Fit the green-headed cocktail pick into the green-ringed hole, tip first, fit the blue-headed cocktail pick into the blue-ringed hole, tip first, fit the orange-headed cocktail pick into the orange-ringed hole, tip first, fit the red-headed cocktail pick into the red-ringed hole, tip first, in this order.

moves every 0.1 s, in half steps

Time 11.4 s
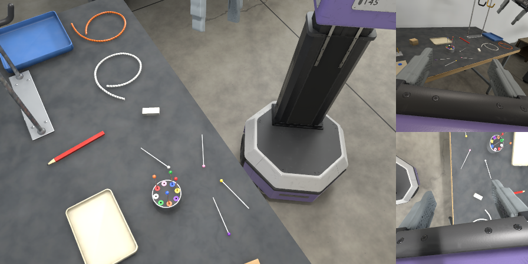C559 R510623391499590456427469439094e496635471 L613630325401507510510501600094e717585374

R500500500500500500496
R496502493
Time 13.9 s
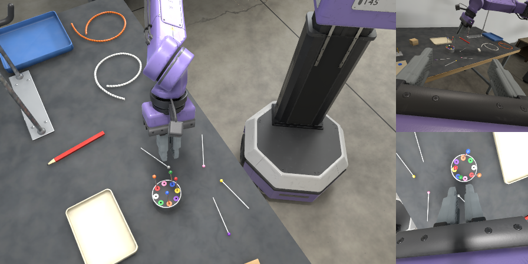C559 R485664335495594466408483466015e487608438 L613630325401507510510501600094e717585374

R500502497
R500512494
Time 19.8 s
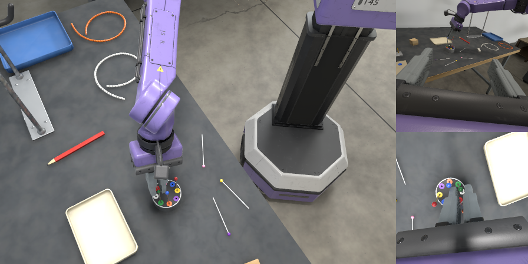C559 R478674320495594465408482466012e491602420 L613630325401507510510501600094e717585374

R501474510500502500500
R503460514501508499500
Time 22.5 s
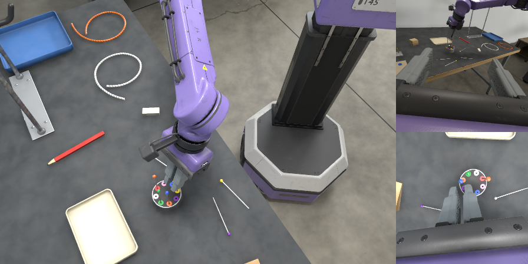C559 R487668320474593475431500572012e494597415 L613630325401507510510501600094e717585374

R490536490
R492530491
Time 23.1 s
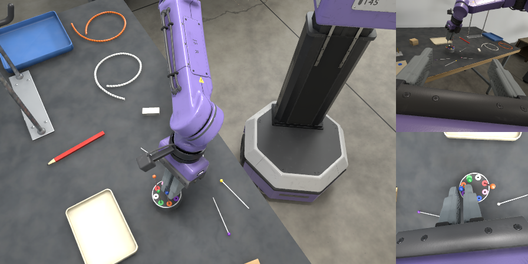C559 R486674319474593475431500572012e495599413 L613630325401507510510501600094e717585374

R500500500500500500488
hold
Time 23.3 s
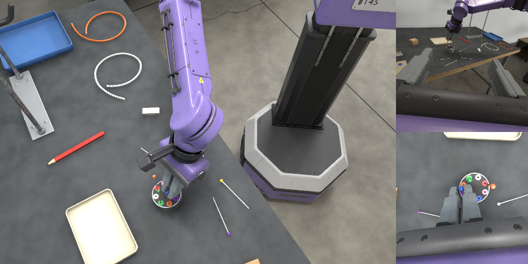C559 R486674319474593475431500572007e495599413 L613630325401507510510501600094e717585374

hold
hold
R500500500
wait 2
R500488500
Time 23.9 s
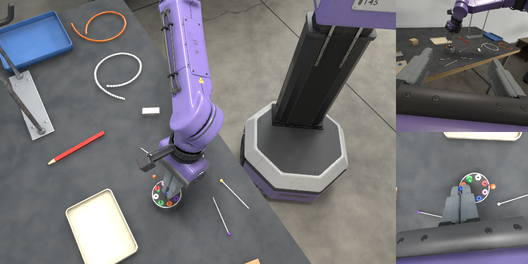C559 R486674319474593475431500572006e495599413 L613630325401507510510501600094e717585374

R500474500
R500456500
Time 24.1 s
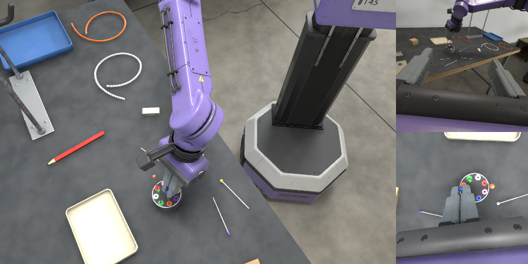C559 R485672319474593475431500572006e495598413 L613630324401507510510501600094e717585374

R501448501
R501454507500492500500
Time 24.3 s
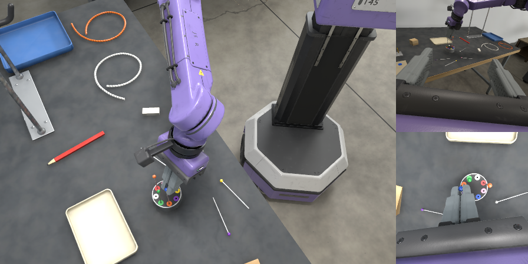C559 R486668319474593475431500572006e494597414 L613630325401507510510501600094e717585374

R501468513500484500500
R501482524500472500500
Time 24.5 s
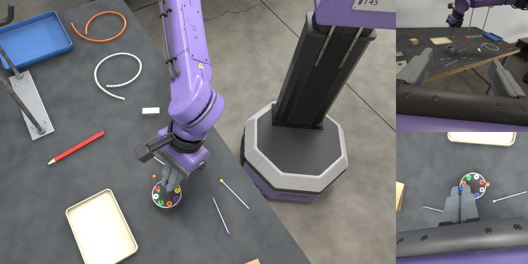C559 R486665320476593474427500569006e494596415 L613630324401507510510501600094e717585374

R500490531500462500500
R501496538500456500500
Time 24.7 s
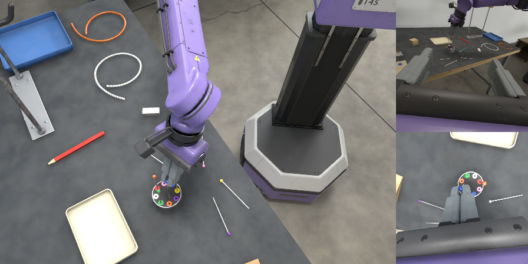C559 R486664322478593471421500561006e492597419 L613630324401507510510501600094e717585374

R501498541500454500500
R502500540500452500500
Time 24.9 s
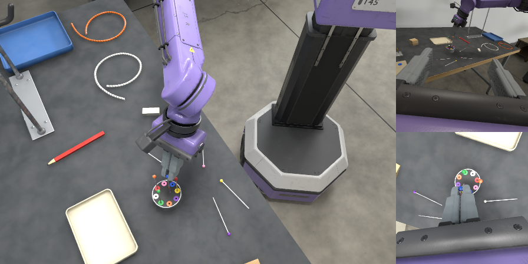C559 R486664325482593469414500551006e490599424 L613630325401507510510501600094e717585374

R504502538500454500500
R501504533501460499500
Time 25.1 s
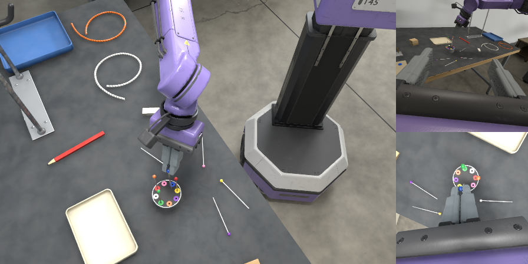C559 R486664328486593467408500539006e489602429 L613630325401507510510501600094e717585374

R501506527501468499500
R500510517501480499500
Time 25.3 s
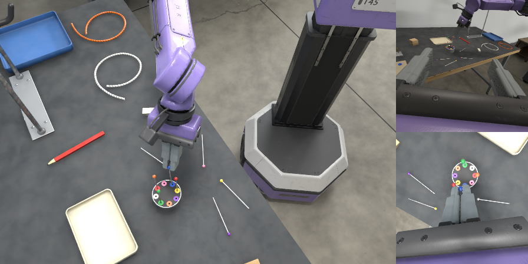C559 R486665330489593466405501531006e488604432 L613630325401507510510501600094e717585374

R501512510500488500500
hold
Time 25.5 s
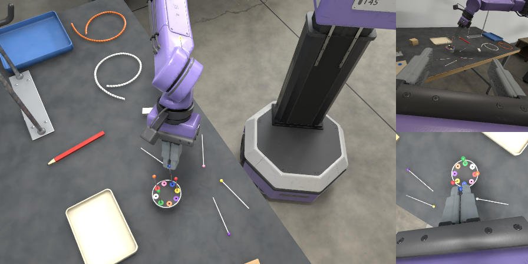C559 R486666331491593466404501528006e488605433 L613630325401507510510501600094e717585374

R501506501
R500502500
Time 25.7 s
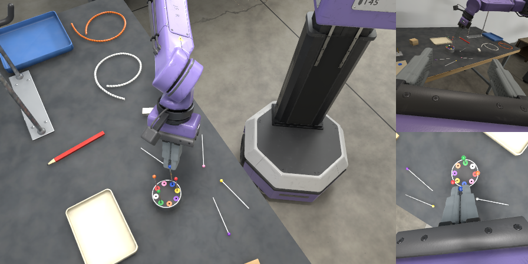C559 R486666331491593465404501528006e488605433 L613630324401507510510501600094e717585374

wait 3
R500502500
R500506500
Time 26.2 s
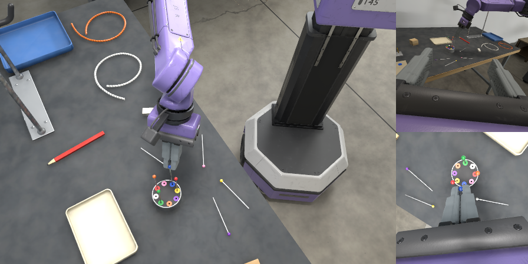C559 R486666331491593465404501528006e488605433 L613630325401507510510501600094e717585374

R500510500
R500512500
